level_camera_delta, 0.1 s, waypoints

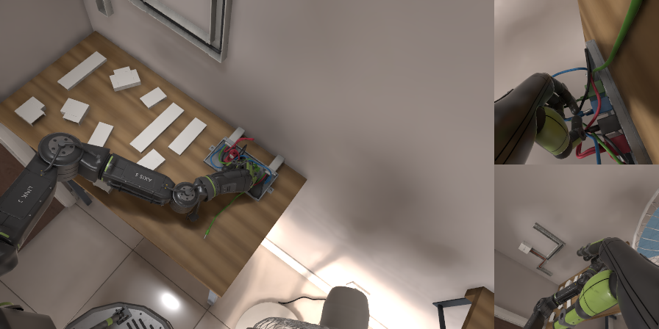R 36 659 -73, -68 1 73, 73 1 68, 96, tips 15 -12 123, 21 106 124, 4 106 125, -13 107 122, -28 104 102. L 106 982 455, 32 33 89, -95 7 31, 0, tips 17 -38 106, 19 -54 109, 6 -45 62, -10 -43 55, -22 -42 50. Base. Camera 1043, 10 90 41, 99 -11 0

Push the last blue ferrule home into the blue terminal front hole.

R501500499500500500500 L500507500499500501500t502485492i503515490m500500500r500500500l500500500 B500500500
